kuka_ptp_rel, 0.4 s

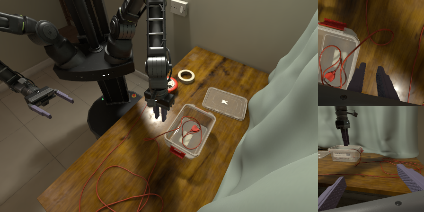R joints 27 33 -15 141 87 75 -19, 410 -127 158, 57 81 -12, 81 -54 23, 110. L joints 23 22 15 101 -34 52 -31, 529 328 157, 10 3 -99, -63 -77 -9, 24. Torso joints 536. Camera 895 267 742, -59 9 -80, 15 99 0

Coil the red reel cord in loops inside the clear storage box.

L: PTP_REL {A1 2.21, A2 6.10, A3 5.04, A4 -2.05, A5 -4.62, A6 0.06, A7 -33.30}
